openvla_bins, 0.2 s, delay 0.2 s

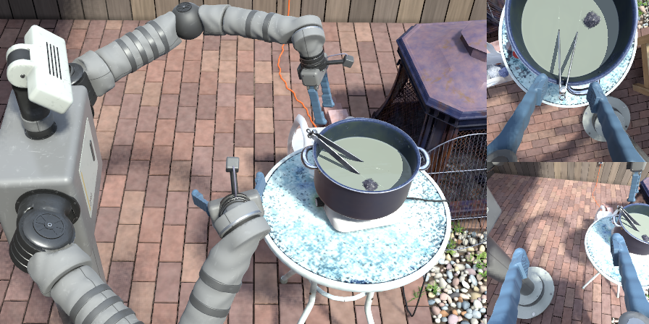R -30 57 1396, -11 -23 97, 96 -26 5, 124. L 224 -143 1855, 25 74 62, -36 67 -65, 61. Camera 1578, 0 -70 -71

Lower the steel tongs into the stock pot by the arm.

128 128 128 128 128 128 255 102 121 128 124 134 122 126
